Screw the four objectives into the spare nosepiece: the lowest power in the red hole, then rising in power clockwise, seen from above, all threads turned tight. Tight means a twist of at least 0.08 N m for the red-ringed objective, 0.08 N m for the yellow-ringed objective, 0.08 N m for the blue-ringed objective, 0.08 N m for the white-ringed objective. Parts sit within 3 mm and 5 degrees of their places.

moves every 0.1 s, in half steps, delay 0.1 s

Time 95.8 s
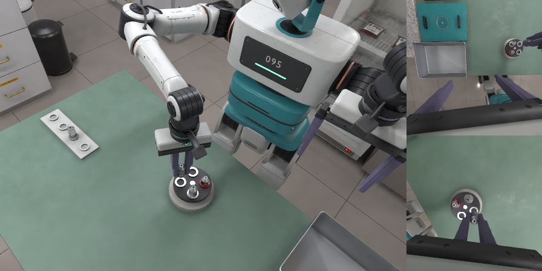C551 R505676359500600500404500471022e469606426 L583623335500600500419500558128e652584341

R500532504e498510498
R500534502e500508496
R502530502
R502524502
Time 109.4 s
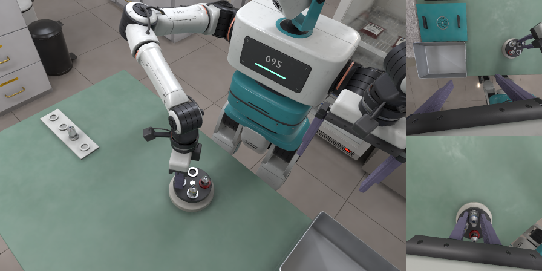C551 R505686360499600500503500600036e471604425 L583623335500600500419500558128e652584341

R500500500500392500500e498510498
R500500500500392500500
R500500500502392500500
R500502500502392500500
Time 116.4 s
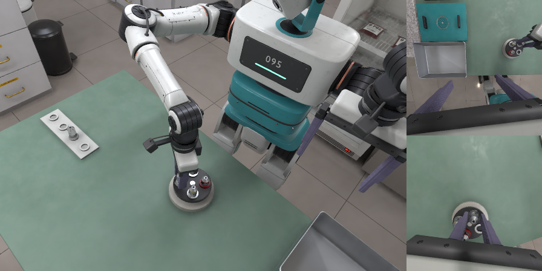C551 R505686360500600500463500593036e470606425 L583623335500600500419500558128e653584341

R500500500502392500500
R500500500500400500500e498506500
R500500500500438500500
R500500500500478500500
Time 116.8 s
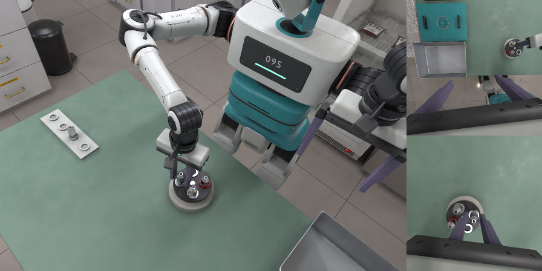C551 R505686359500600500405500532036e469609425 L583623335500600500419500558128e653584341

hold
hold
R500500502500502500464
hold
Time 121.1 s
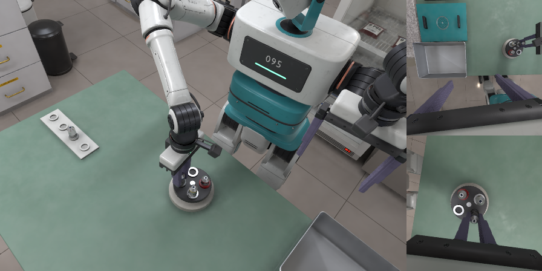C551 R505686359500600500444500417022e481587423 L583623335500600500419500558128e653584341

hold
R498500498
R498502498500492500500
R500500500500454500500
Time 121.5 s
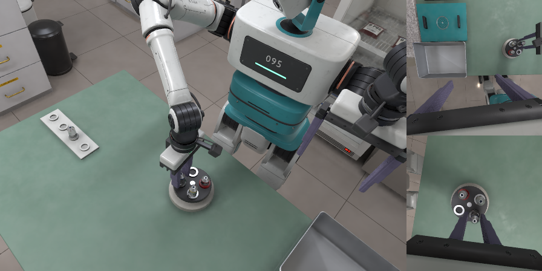C551 R505686359500600500445500417036e481586423 L583623335500600500419500558128e653584341

R500500500500414500500
R500500500500398500500e486518502
R500500500500396500500
R500500500500394500500
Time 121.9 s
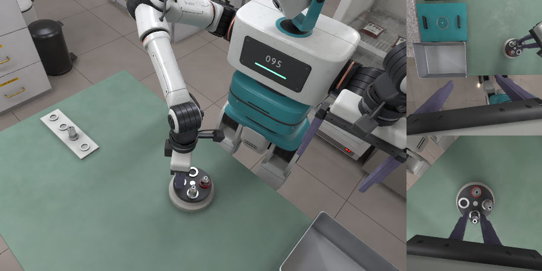C551 R505686359500600500506500400036e478590424 L583623335500600500419500558128e653584341

R500502500500394500500
R500500500500394500500
R500500500500394500500
R500500500500396500500
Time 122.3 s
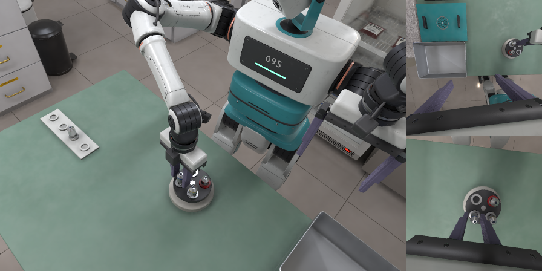C551 R505686360500600500577500436036e475595424 L583623335500600500419500558128e653584341

R500500500500396500500e494514500
R500500500500394500500
R500500500500394500500
R500500500500394500500
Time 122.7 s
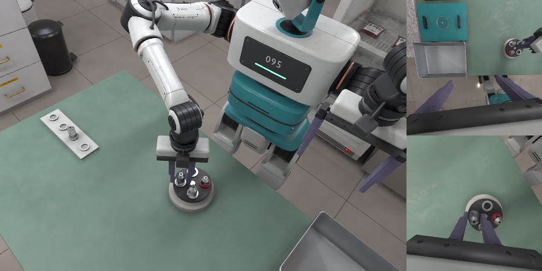C551 R505686359500600500599500512036e473599425 L583623335500600500419500558128e652584341

R500500500500394500500
R500500500500396500500e496510500
R500500500500396500500
R500500500500394500500
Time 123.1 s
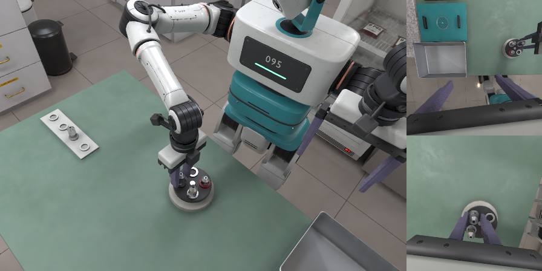C551 R505686360500600500559501581036e471602425 L583623335500600500419500558128e652584341

R500502500502394500500
R500500500502396500500
R500500500500396500500e498510498
R500500500500394500500
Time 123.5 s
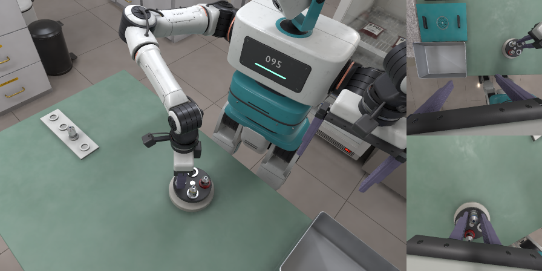C551 R505686360500600500472500596036e470606425 L583623335500600500419500558128e652584341

R500500500500394500500
R500500500500394500500
R500500500500402500500e500504498
R500500500500440500500
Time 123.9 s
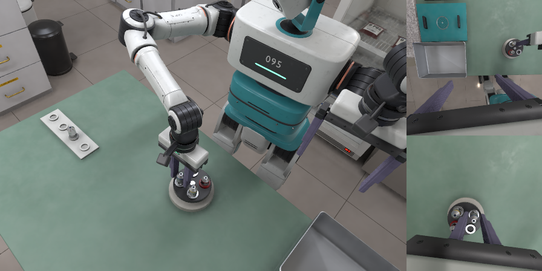C551 R505686360500600500416500555036e469609425 L583623335500600500419500558128e653584341

R500500500500480500500
hold
hold
R500500500500502500464
hold
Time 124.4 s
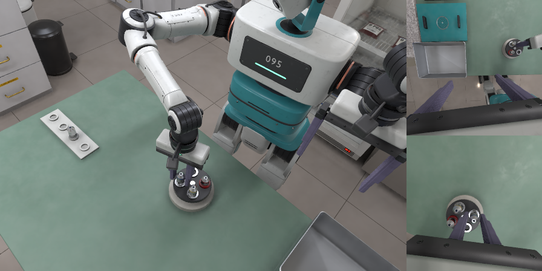C551 R505686360500600500408500539036e469609425 L583623335500600500419500558128e653584341

hold
hold
R498500500
hold
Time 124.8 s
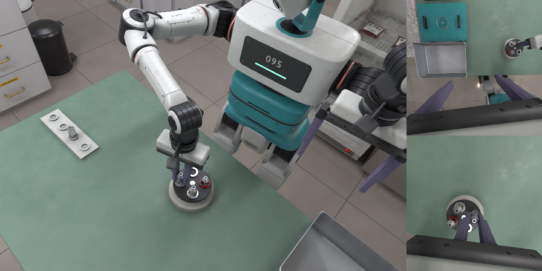C551 R505686360500600500408500540022e469609425 L583623335500600500419500558128e653584341

R498500500500524500500
R498500500500566500500
R498500500500596500500
R498500500500606500500
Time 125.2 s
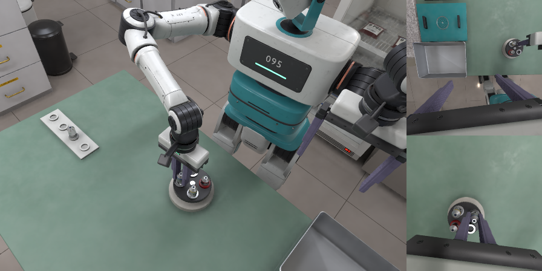C551 R505686359500600500426500568022e469608425 L583623335500600500419500558128e653584341

R498500500500606500500e506484498
R498500502500606500500
R496500502500608500500
R496500502500608500500
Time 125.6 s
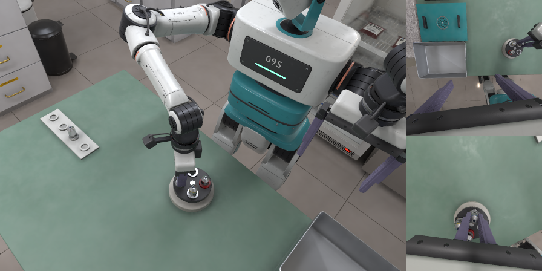C551 R505686359500600500499500600022e470605425 L583623335500600500419500558128e653584341

R496500502500606500500
R496500502500606500500e506482500
R498500504500608500500
R498500504500608500500
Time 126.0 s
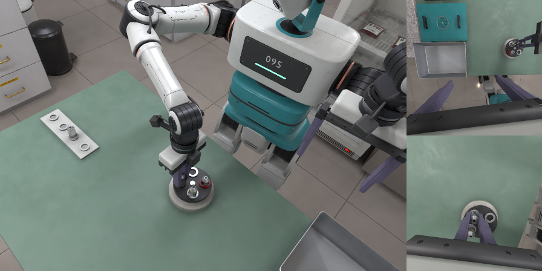C551 R505686359500600500572500569022e471603424 L583623335500600500419500558128e653584341

R498500504500606500500
R498500504500606500500
R498500504500606500500e508478500
R498500504500606500500
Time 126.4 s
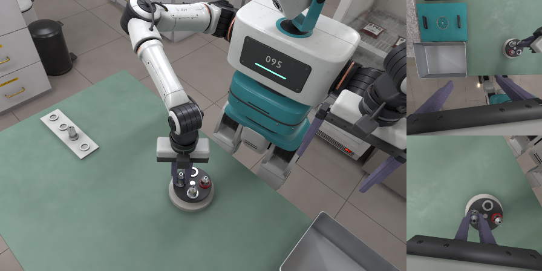C551 R505686359500600500600500495022e473600424 L583623335500600500419500558128e652584341

R500500506500606500500
R500500504500606500500
R500500504500606500500
R500500504500608500500e516474498
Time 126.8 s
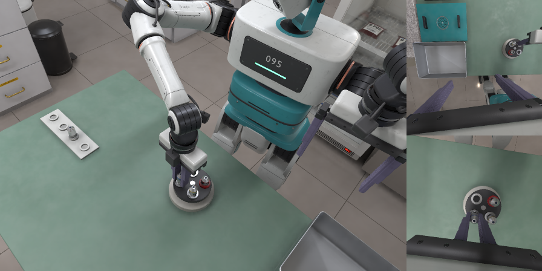C551 R505686359500600500565500424022e475596424 L583623335500600500419500558128e653584341

R500500504500608500500
R502500504500606500500
R502500504500606500500
R502500502500606500500
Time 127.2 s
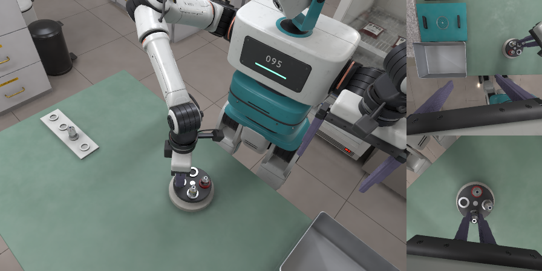C551 R505686359500600500489500401022e478591424 L583623335500600500419500558128e653584341

R502500502500582500500
R500500502500540500500
hold
hold
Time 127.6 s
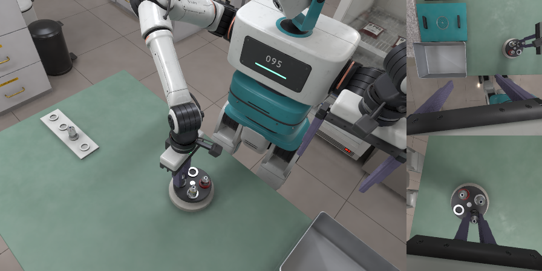C551 R505686359500600500446500416022e481587423 L583623335500600500419500558128e653584341

R500500502500504500514
hold
hold
hold
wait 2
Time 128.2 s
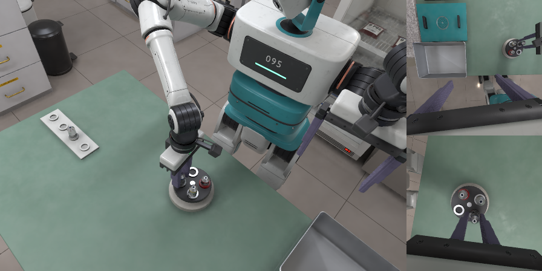C551 R505686360500600500445500417036e481587423 L583623335500600500419500558128e653584341

R500496500500498500500
R500484500500488500500
R500470500500478500500
R500450500500466500500
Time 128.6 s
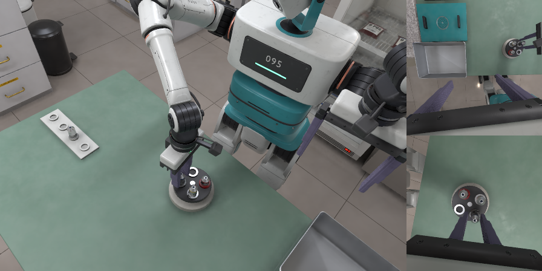C551 R505685360500600500448500415036e480587424 L583623335500600500419500558128e653584341

R492438504500458500500
R458446519500456500500
R423464537502456500500
R405488547502458500500
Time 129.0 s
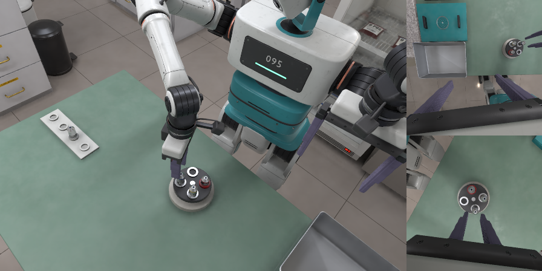C551 R501673361500600499475499403036e477584430 L584623335500600500419500558128e653584341

R399506549500458500500e451516563
R399516549500456500500e455520563
R399516547500456500500
R399518549502456502500
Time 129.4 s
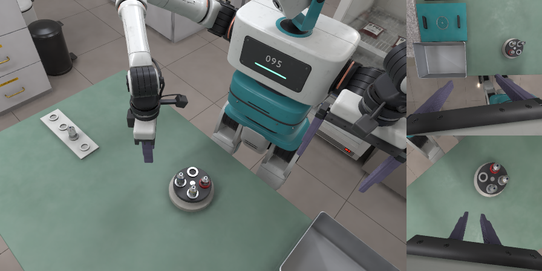C551 R476673373500600500513499401036e463589447 L583623335500600500419500558128e653584341

R399516549500456502500
R399516547500456500500
R399516547500456500500e475540546
R399516549500456502500e477544544
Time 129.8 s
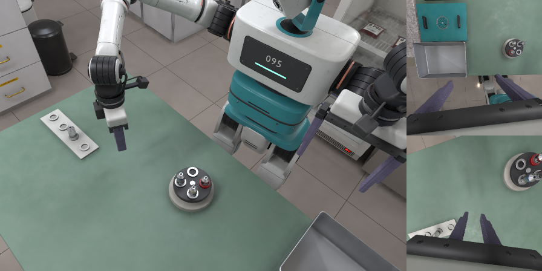C551 R456677383501600500541499409036e458595457 L583623335500600500419500558128e653584341

R399516549500456502500e483536536
R399516547500456502500e490522528
R403516547500456502500
R415514541500456502500
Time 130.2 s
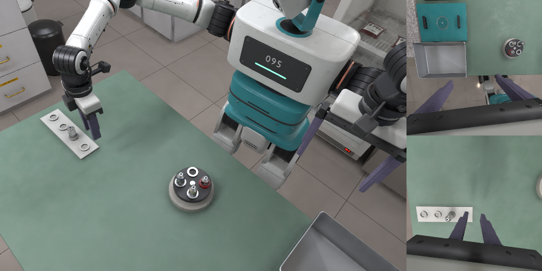C551 R433680394500600500569499428036e454602465 L583623335500600500419500558128e653584341

R430512533500456502500
R448508525500460502500
R462506517500466502500
R474504510500476500500
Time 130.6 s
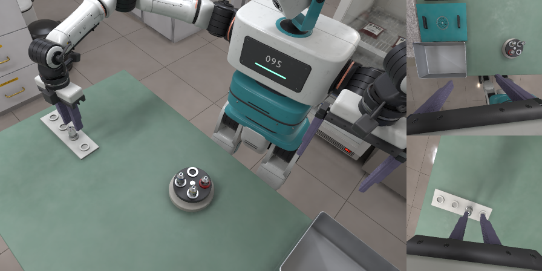C551 R417683401500600500589500454036e453607467 L583623335500600500419500558128e653584341

R486502506502486500500
R494500502
hold
hold
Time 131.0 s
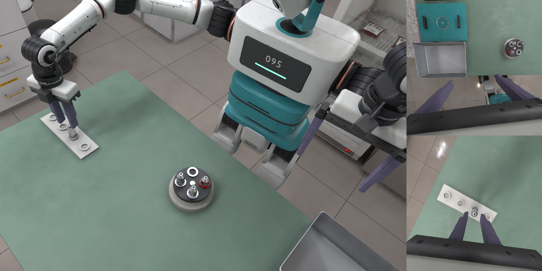C551 R413683403500600500594500466036e453608466 L583623335500600500419500558128e653584341

R500500500
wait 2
R500516500
R500532500
R500544500
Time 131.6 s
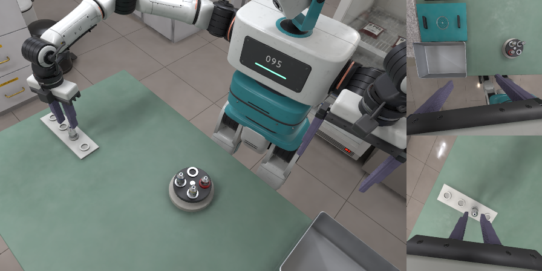C551 R413686403500600501594500465036e452609466 L583623335500600500419500558128e653584341

R500550498498500500500
R500544498
R500532500
R500520500
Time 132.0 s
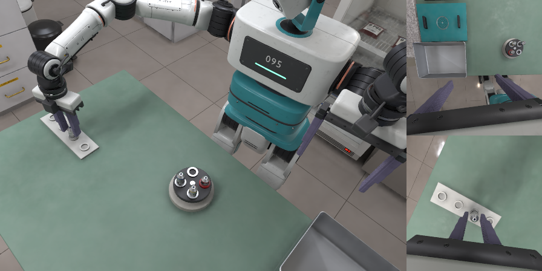C551 R413695403500600500594500465036e452612465 L583623335500600500419500558128e653584341

R500510500
R500504500
hold
hold
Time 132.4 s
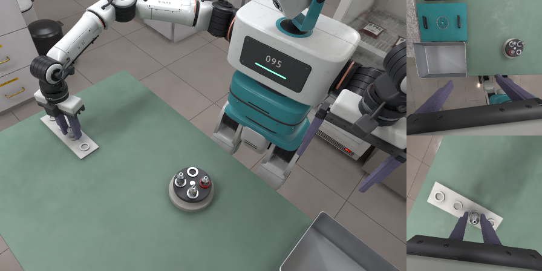C551 R413698403500600500594500465036e452613465 L583623335500600500419500558128e653584341

R500500500500500500464
hold
hold
hold
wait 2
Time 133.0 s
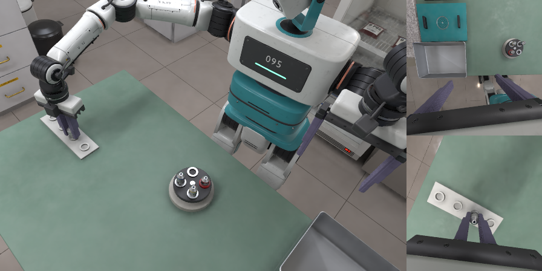C551 R413698403500600500594500465022e452613465 L583623335500600500419500558128e653584341

R500498500500498500500
R500490500500482500500
R500476500500462500500
R502458500500440500500
R508444498500420500500e502476504
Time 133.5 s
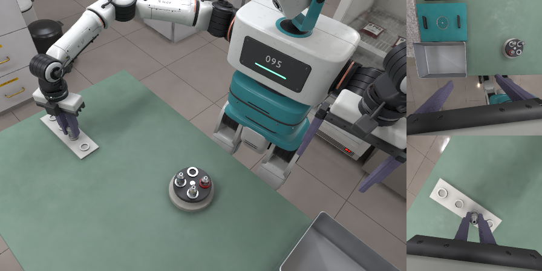C551 R413695403500600500598500480022e452613466 L583623335500600500419500558128e653584341

R530442490500412500500e504472510
R556446479500412500500e504474510
R580458473502412500500
R598470467502412500500
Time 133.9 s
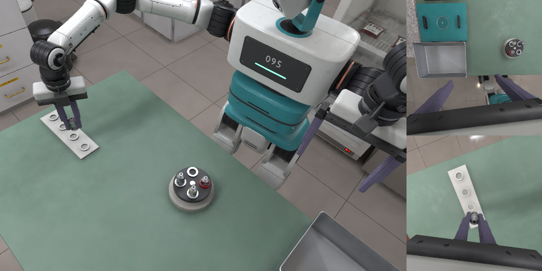C551 R420683401500600499590501543022e453607468 L583623335500600500419500558128e652584341

R605478463500412500500
R605484463500412498500
R605484463502412498500
R607484462502412498500e508482468
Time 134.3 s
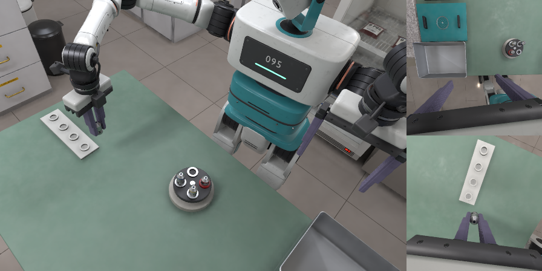C551 R442678393499600500542501591022e453605467 L583623335500600500419500558128e652584341

R607484462500412498500e509482462
R605484463500412498500e509488460
R606486465500412498500e513488450
R606486465500412498500e517486444
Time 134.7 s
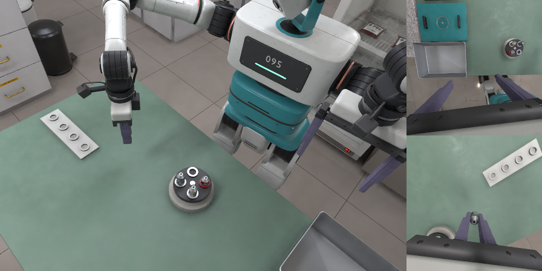C551 R466674385499600500475500597022e455601459 L583623335500600500419500558128e652584341

R605484463500412500500
R605484463500412500500
R605484463500412500500
R602486465500412498500
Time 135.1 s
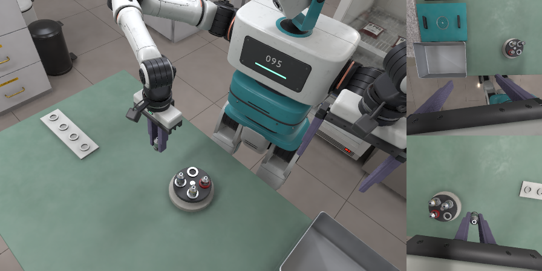C551 R490671377499600500419499559022e460599445 L583623335500600500419500558128e653584341

R588490469500412498500e533496442
R570496475500414500500e531498452
R548508483500422500500e520510466
R528520492500434498500e508516480
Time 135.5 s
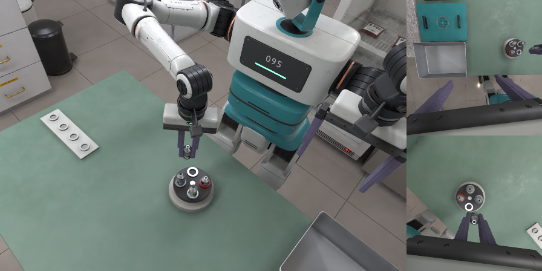C551 R510669370499600500400499494022e468598432 L583623335500600500419500558128e652584341

R512518496500454498500e500518490
R502512498500472500500e498512496
R498506500
R498504500498498500500
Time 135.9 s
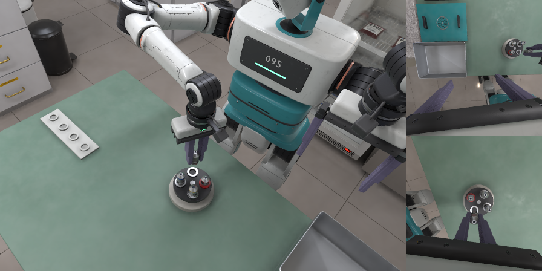C551 R514673368500600500409500458022e469601428 L583623335500600500419500558128e653584341

hold
R500500500500500500500
hold
hold
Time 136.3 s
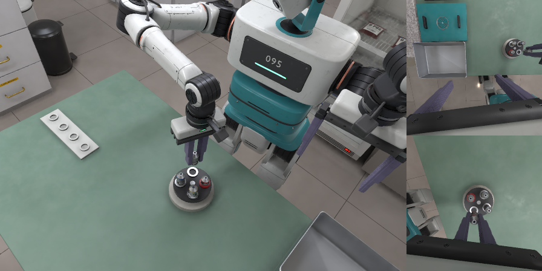C551 R513673368500600499410500457022e468602429 L583623335500600500419500558128e653584341

hold
R500508502
R500520504
R500530502
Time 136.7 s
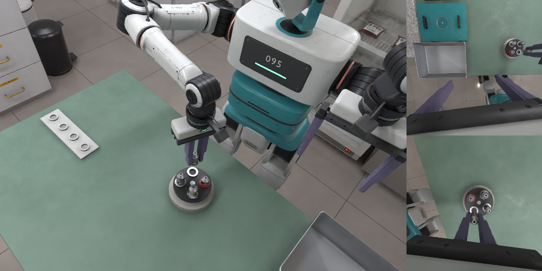C551 R514674369500600500410500457022e468602429 L583623335500600500419500558128e653584341

R500534500
R500532500
R500530500
R500524500
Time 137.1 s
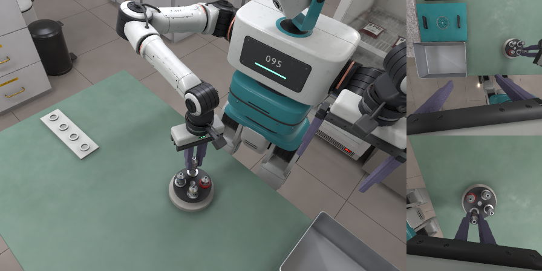C551 R514681369500600500410500457022e468606428 L583623335500600500419500558128e653584341

R500516500
R500512500
R500508500
R500506500
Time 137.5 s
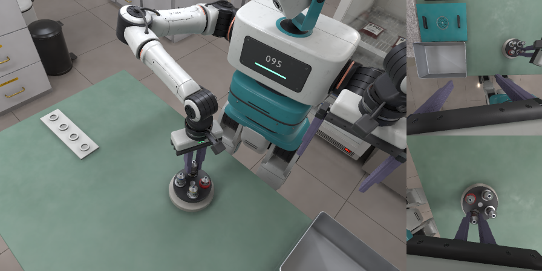C551 R513685369500600500410500457022e467608428 L583623335500600500419500558128e653584341

R500504500500508500500
R500502502500548500500
R500502502500590500500e506484498
R500502502500606500500
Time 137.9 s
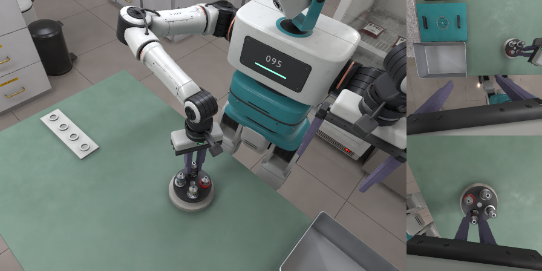C551 R514686369500600500404500472022e467608427 L583623335500600500419500558128e653584341

R500502502500610500500
R500502502500612500500
R500502502500612500500
R500502502500612500500e506486498
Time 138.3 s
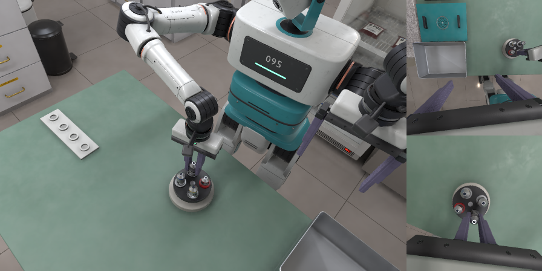C551 R514686369500600500415500553022e468605427 L583623335500600500419500558128e653584341

R500502502500610500500
R498502502500610500500e506482500
R498502502500612500500
R498502502500612500500
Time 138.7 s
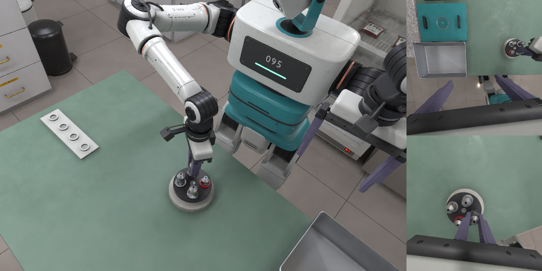C551 R514686369500600500484500599022e470602427 L583623335500600500419500558128e653584341

R498502502500612500500e508482500
R498502502500612500500
R498502502500610500500
R498502502500610500500
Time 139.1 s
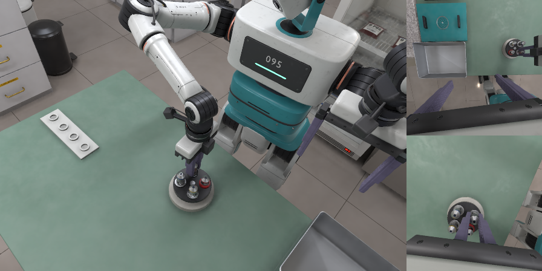C551 R514686368500600500565500576022e471598427 L583623335500600500419500558128e652584341

R498502502500612500500e512476500
R498502502500612500500
R498502502500612502500
R498502502500612502500
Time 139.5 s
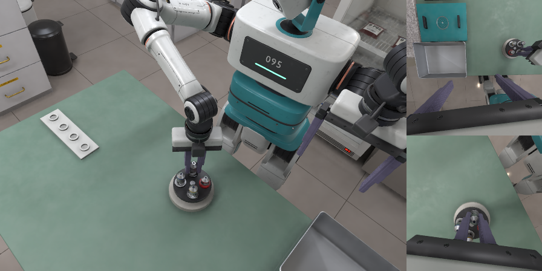C551 R514686368500600500600500501022e474593427 L583623335500600500419500558128e652584341

R498502504500610500500
R498502504500610500500e520470498
R498502504500612502500
R500502504500612502500
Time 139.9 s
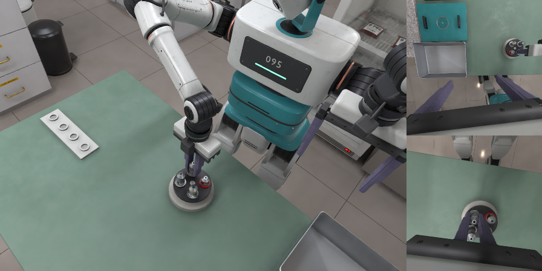C551 R514686368500600500566500425022e477588427 L583623335500600500419500558128e652584341

R500502504500610500500
R500502504500610500500
R500502504500604502500
R500502502500564500500
